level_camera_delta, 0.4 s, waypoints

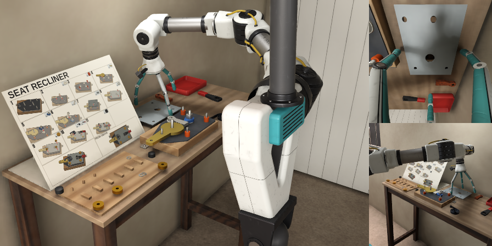R -87 665 1546, 14 97 21, -44 -13 89, 175, tips 0 -96 200, 83 48 200, -83 48 200. Base. Camera 708, 0 44 90, 100 -1 0

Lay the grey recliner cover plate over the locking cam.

R499518501t500500500i500501500m500500500 B500500500
